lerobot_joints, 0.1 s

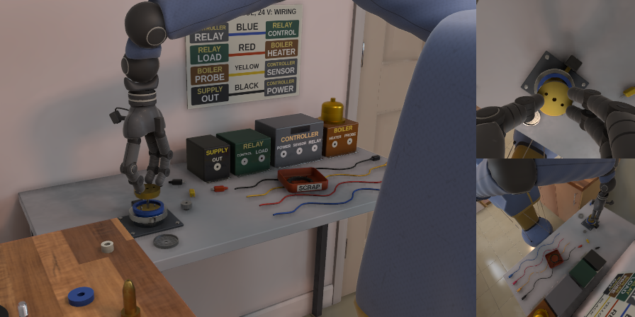R joints 115 -9 -111 84 -67 27 -118, 703 293 868, 0 0 -100, 52 -85 0, 33, tips 0 -28 176, 15 27 178, -15 27 178. Torso joints 517. Camera -313 679 1295, 80 -50 -33, -53 -85 0
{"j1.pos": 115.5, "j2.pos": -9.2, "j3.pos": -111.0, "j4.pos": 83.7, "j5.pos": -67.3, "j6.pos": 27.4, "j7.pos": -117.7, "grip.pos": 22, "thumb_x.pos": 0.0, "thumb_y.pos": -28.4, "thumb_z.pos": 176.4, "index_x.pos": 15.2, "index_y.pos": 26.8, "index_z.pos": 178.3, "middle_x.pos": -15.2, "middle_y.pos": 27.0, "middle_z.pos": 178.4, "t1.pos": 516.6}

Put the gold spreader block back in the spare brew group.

{"j1.pos": 115.2, "j2.pos": -9.3, "j3.pos": -111.0, "j4.pos": 83.6, "j5.pos": -67.3, "j6.pos": 27.2, "j7.pos": -117.3, "grip.pos": 12, "thumb_x.pos": 0.0, "thumb_y.pos": -1.6, "thumb_z.pos": 165.5, "index_x.pos": 15.2, "index_y.pos": 5.8, "index_z.pos": 171.1, "middle_x.pos": -15.2, "middle_y.pos": 6.0, "middle_z.pos": 171.2, "t1.pos": 516.6}
